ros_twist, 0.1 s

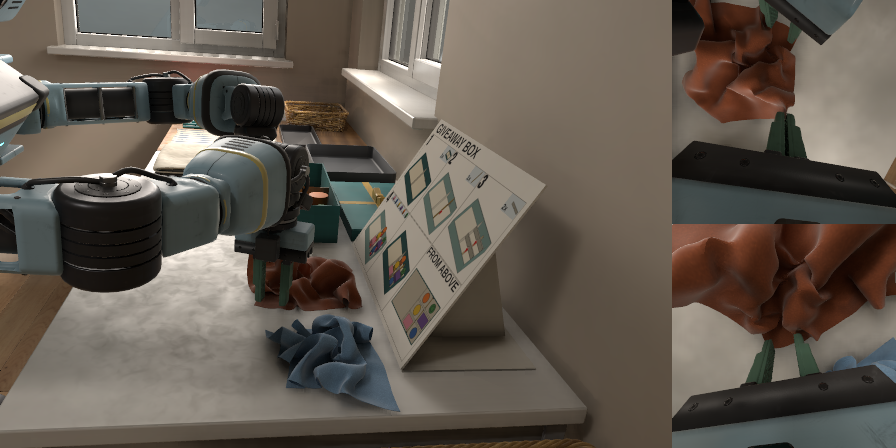R 592 -20 20, -1 1 -100, 94 -34 -1, 28. L 563 109 79, -1 -20 -98, -100 -1 1, 2. Base. Camera 552 -815 444, 15 92 -35, 99 -14 7

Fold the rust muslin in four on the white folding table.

right_twist: {linear: {x: -0.011, y: 0.005, z: -0.016}, angular: {x: 0.00, y: 0.00, z: 0.00}}
right_gripper: {position: 0.028}
left_twist: {linear: {x: 0.000, y: 0.000, z: 0.000}, angular: {x: 0.00, y: 0.00, z: 0.00}}
left_gripper: {position: 0.003}
cmd_vel: {linear: {x: 0.000, y: 0.000}, angular: {z: 0.00}}
